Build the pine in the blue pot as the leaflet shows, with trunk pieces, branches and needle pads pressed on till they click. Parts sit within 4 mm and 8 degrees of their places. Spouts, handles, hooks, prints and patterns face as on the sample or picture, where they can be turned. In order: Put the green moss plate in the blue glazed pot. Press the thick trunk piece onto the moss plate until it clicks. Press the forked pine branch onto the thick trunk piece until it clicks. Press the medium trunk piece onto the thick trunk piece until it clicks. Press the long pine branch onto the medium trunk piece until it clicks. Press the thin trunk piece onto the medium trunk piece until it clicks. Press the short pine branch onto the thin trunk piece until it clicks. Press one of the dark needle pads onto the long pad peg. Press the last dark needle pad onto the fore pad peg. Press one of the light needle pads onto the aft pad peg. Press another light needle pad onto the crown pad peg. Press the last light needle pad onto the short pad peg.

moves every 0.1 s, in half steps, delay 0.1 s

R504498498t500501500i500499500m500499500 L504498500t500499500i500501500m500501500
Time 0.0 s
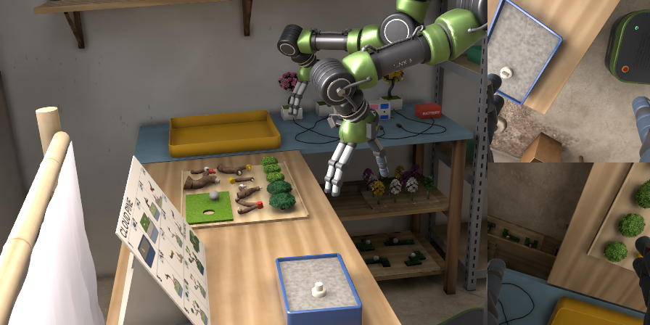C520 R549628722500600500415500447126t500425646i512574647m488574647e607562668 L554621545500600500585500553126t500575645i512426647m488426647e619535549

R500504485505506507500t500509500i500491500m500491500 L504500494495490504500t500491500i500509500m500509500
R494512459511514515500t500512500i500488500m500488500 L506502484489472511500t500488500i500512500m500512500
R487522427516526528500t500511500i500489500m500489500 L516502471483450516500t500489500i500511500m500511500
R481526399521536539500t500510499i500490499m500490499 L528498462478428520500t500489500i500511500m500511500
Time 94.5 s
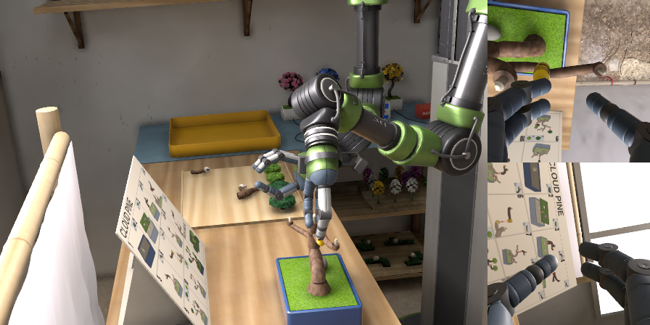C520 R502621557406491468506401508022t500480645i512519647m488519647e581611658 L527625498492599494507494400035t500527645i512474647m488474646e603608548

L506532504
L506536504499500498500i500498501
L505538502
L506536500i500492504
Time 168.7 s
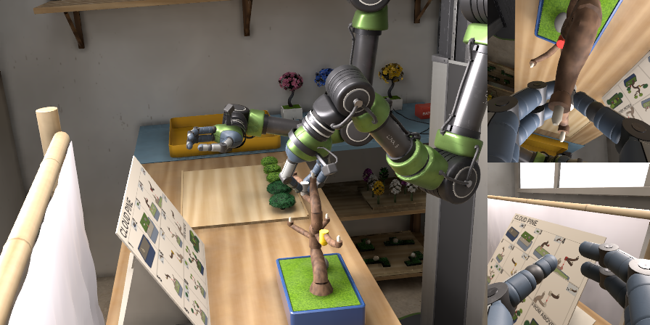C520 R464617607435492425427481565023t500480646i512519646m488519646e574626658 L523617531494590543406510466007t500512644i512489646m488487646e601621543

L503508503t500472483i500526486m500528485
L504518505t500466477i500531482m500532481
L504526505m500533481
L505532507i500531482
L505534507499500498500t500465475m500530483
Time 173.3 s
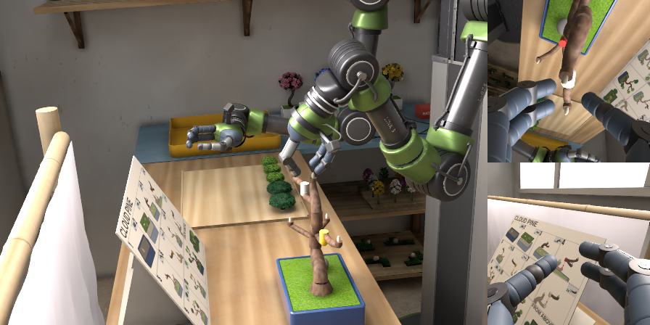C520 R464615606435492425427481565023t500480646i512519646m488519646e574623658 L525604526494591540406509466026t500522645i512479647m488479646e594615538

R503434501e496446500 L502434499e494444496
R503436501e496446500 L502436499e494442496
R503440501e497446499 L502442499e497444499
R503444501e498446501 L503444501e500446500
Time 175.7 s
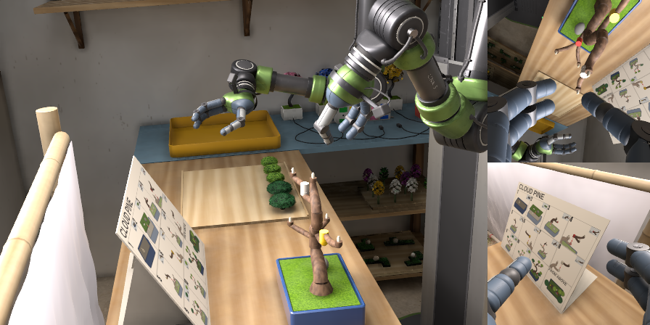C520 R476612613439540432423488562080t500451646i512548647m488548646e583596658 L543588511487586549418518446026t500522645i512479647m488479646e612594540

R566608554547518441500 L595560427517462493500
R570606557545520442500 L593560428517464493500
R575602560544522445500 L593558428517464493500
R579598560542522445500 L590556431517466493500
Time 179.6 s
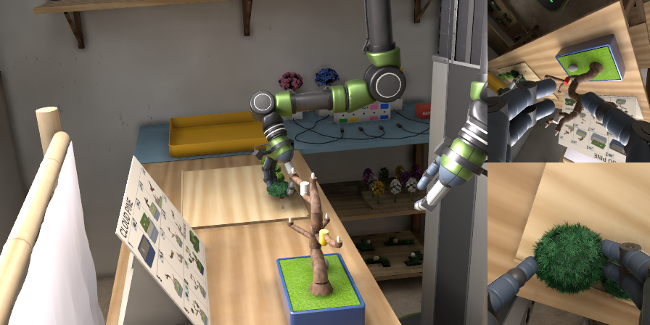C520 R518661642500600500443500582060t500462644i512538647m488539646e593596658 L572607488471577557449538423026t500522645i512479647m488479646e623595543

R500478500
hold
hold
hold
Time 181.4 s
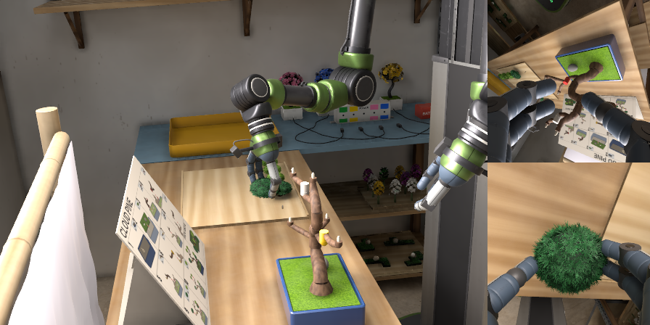C520 R504640589496598521459480589060t500462644i512538647m488539646e566595646 L572607488471577557449538423026t500522645i512479647m488479646e623595543

R483444362500512506500
R486444363500512506500
R490444363500514504500
R493444364498514505500
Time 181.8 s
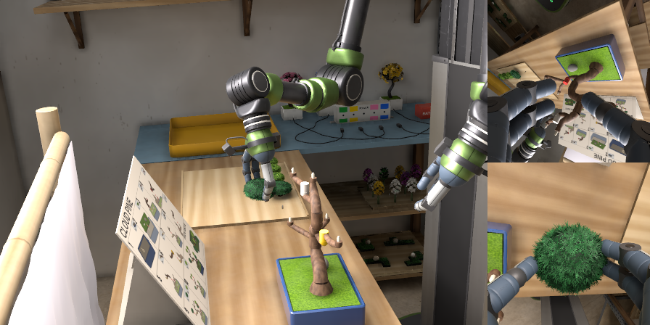C520 R501629562495597523468477592060t500462644i512538647m488539646e556589631 L572607488471577557449538423026t500522645i512479647m488479646e623595543

R499444364496514506500
R505444363493512505500
R514446364493512505500
R522448367491512504500
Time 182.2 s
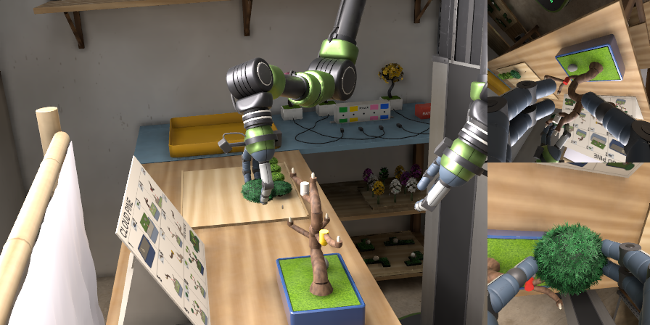C520 R501621541494598521475478594060t500462644i512538647m488539646e550580615 L572607488471577557449538423026t500522645i512479647m488479646e623595543

R536452370488514503500
R549456373486516502500
R568464384484516498500
R587474398481514497500
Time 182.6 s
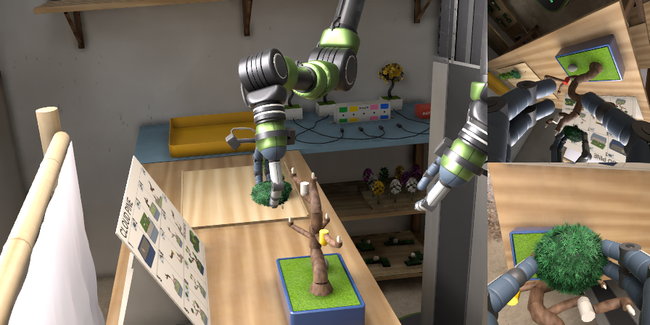C520 R509614518494599515484484597060t500462644i512538647m488539646e550572602 L572607488471577557449538423026t500522645i512479647m488479646e623595543

R606488421481514495500
R615500443481512495500
R608510468482510494500
R593512485484506494500
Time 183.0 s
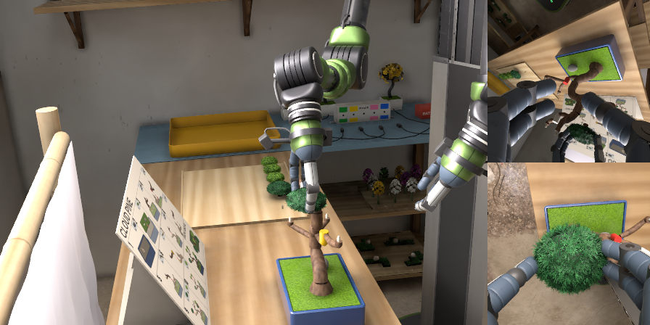C520 R527613506498600505491495599060t500462644i512538647m488539646e558573600 L572607488471577557449538423026t500522645i512479647m488479646e623595544

R559510497490504496500
hold
hold
hold
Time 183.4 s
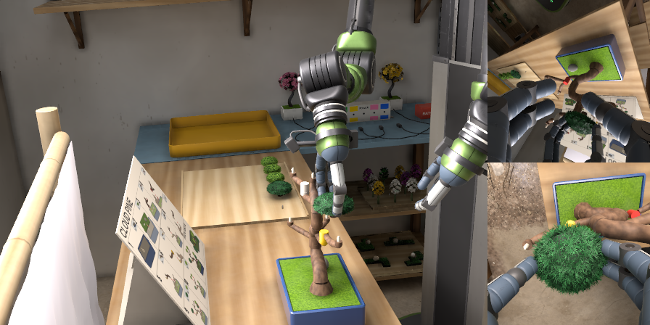C520 R534615505500600500493500600060t500462644i512538647m488539646e561576603 L572607488471577557449538423026t500522645i512479647m488479646e623595543

hold
R502498504
hold
R502498506
R502498506
hold
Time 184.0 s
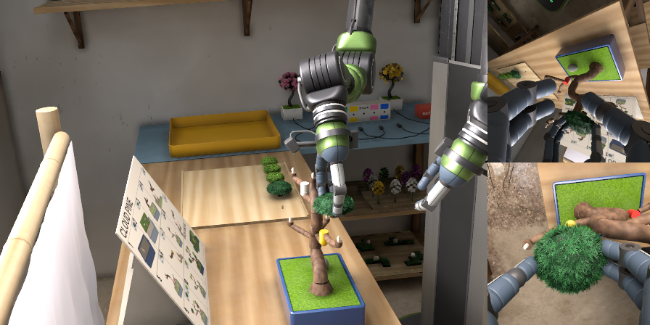C520 R534615505500600500492500600060t500462644i512538647m488539646e561576603 L572607488471577557449538423026t500522645i512479647m488479646e623595543

hold
R502498504
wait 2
R501498478
R501498452
R501500430499500498500
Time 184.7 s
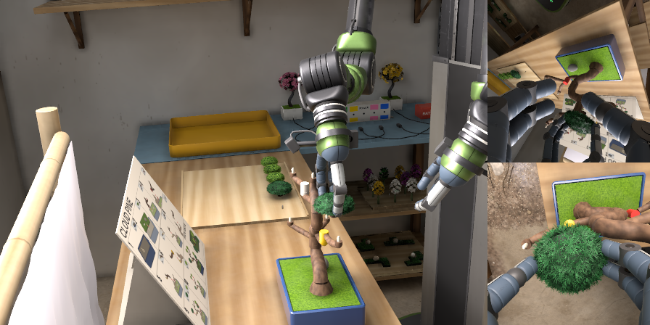C520 R535615504500600501492499600060t500462644i512538647m488539646e561574600 L572607488471577557449538423026t500522645i512479647m488479646e623595543

R501502426
R502506443
R502510464
R503516486
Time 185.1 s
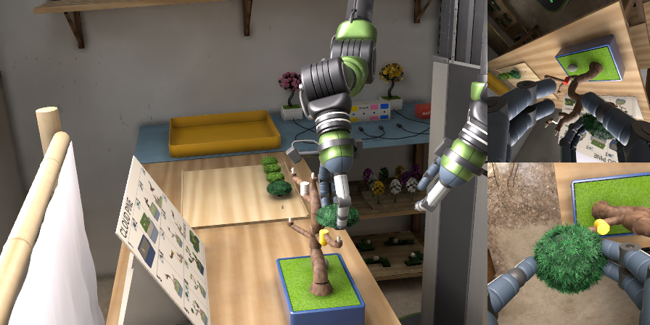C520 R535616491501600501492499600060t500462644i512538647m488539646e559565591 L572607487471577557449538423026t500522645i512479647m488479646e623595543

R502518499
R502520504498500501500
R502518504
hold
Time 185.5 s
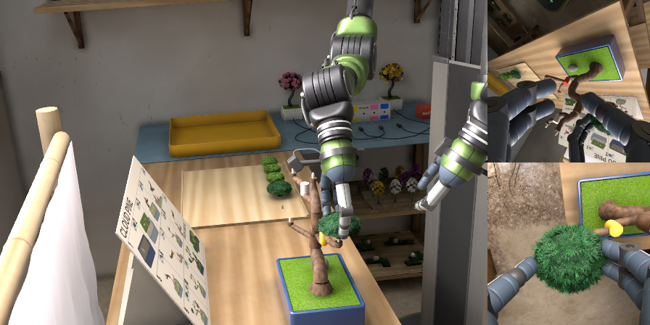C520 R535619491501600500493500600060t500462644i512538647m488539646e559565591 L572607488471577557449538423026t500522645i512479647m488479646e623595544

hold
R502504504
hold
hold
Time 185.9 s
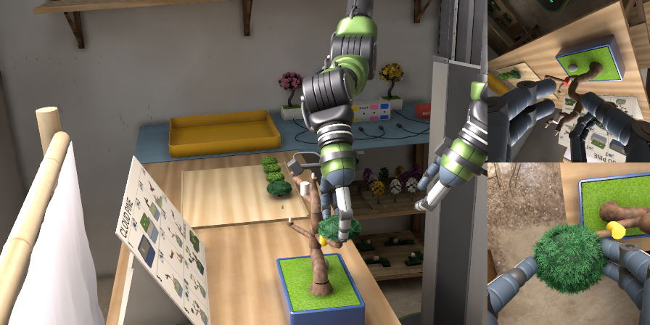C520 R535620490501600500493500600060t500462644i512538646m488539646e559565591 L572607488471577557449538423026t500522645i512479647m488479646e623595543

R503514507
R504526509
R505536511
R504544516
R504548516
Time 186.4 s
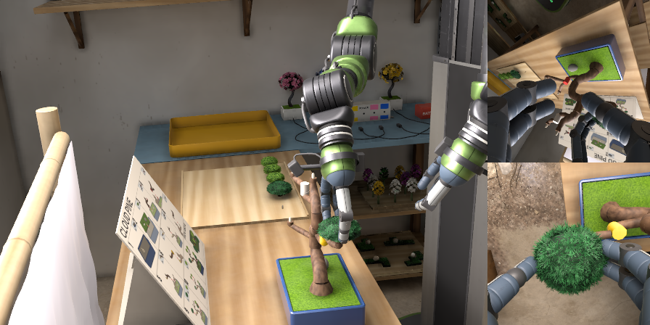C520 R535621490500600499493501600060t500462644i512538646m488539646e559565591 L573607488471577557449537423026t500522645i512479647m488479646e623595543

R504550516
Rt500534490i500475495m500474495
R506546515
R505534511
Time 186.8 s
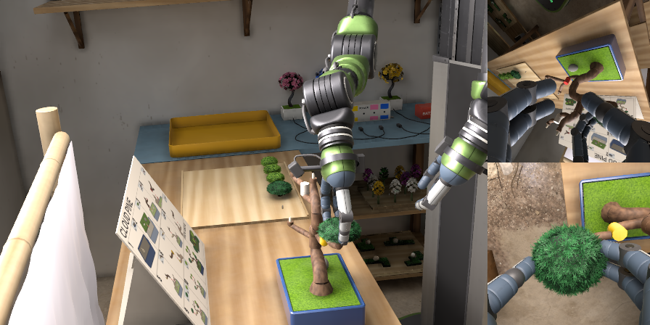C520 R535621491500600499493501600060t500460644i512537645m488538645e559565591 L573607488470577557449537423026t500522645i512479647m488479646e623595543

R504520509
R503510507
R502500506
R502500506
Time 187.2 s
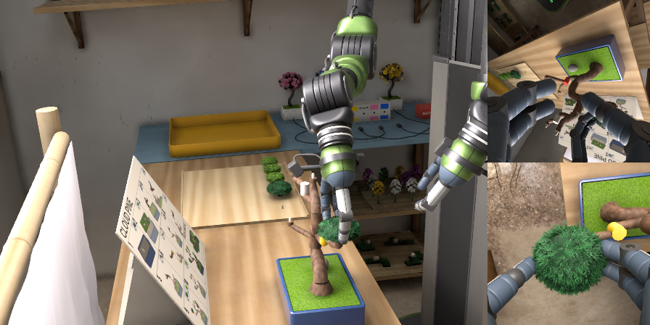C520 R535621491500600500493500600060t500461644i512537646m488538646e559565591 L572607488471577557449538423026t500522645i512479647m488479646e623595543

hold
hold
R502498504
R502494504
R502492504
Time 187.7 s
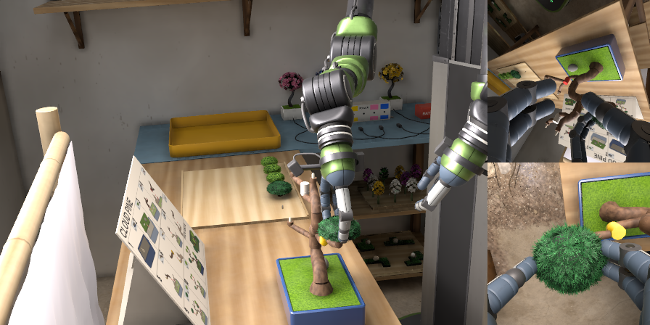C520 R535620491501600500493500600060t500461644i512538646m488539646e559565591 L572607488471577557449538423026t500522645i512479647m488479646e623595543

hold
R503492503
hold
hold
R503494503t500517497i500486498m500486498
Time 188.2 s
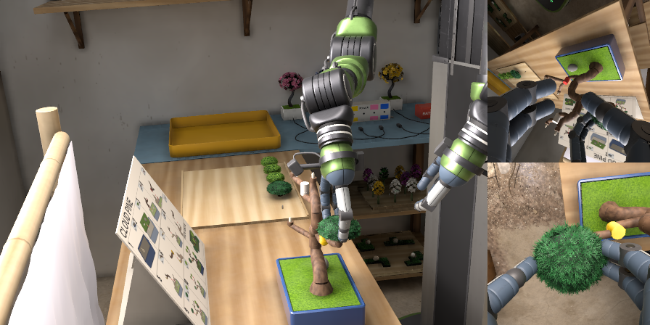C520 R535620491501600500493500600062t500461644i512539646m488540646e560565591 L572607488471577557449538423026t500522645i512479647m488479646e623595544

R503496503t500500499i500499500m500499500
Rt500499500i500501500m500501500
Rt500498500i500503500m500503500
Rt500497500i500504500m500504500
R501496502t500495501i500506500m500505500
R499486503t500495501m500503500
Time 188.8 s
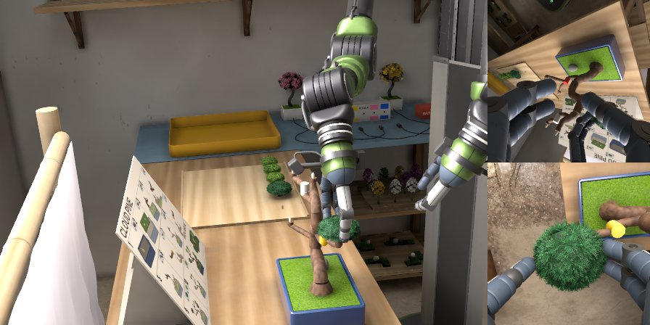C520 R535620491501600500492500600069t500457644i512543646m488543646e560565591 L572607488471577557449538423026t500522645i512479647m488479646e623595544

R497472503t500497501i500503500
R494456507
R488444514
R473446529
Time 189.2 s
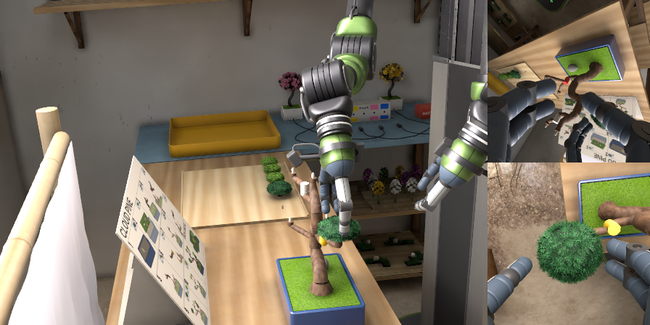C520 R534614491501600500492500600074t500454645i512545646m488545646e559565591 L572607488471577557449538423026t500522645i512479647m488479646e623595544

R453456548t500497500i500503500m500504500
R433476572499500498500t500496500i500504500
R419494595m500504500
R417510613501500497500
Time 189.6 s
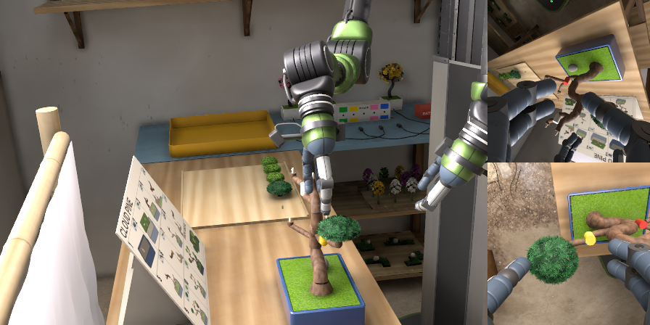C520 R522609504501600499493501600081t500450645i512548646m488548646e555570597 L572607488471577557449538423026t500522645i512479647m488479646e623595543

R422520624501500497500
R434524632
R445528636501500497500
R454530639
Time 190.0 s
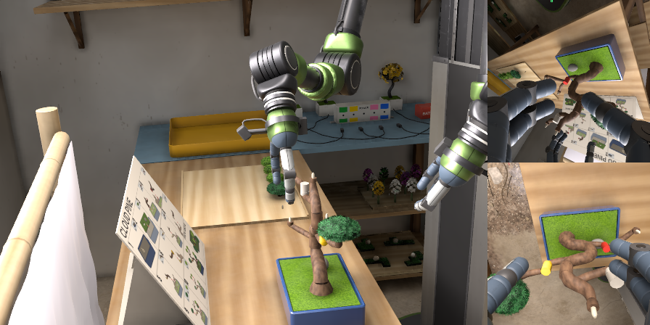C520 R511612523503600499493501600082t500450645i512549646m488549646e552580612 L572607488471577557449538423026t500522645i512479647m488479646e623595543

R462534642501498497500
R469536643501498497500
R474538645
R481538645501500497500
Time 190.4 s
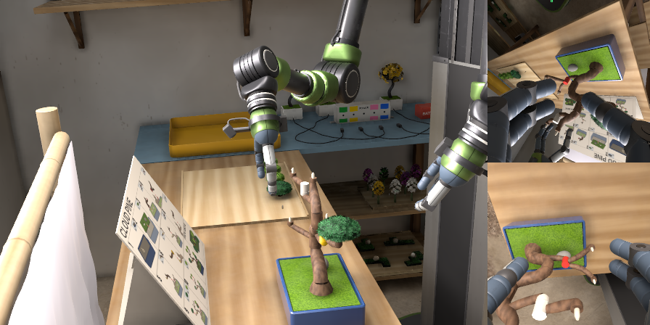C520 R505618547504600499492501600082t500450645i512549646m488549646e555588628 L572607488471577557449538423026t500522645i512479647m488479646e623595543

R485540645
R492540645
R496542645502500499500
R500542643501500497500
